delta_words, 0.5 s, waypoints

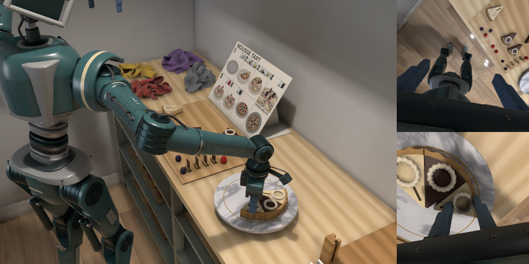R 166 842 835, 0 100 -1, -24 -1 -97, 38. L -333 408 1381, 0 100 0, 90 0 -43, 110. Base. Camera 928, 0 57 82, 100 0 0

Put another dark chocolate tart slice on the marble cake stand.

R left 1 up 7 away 2 tipaway 0 open 13 L right 0
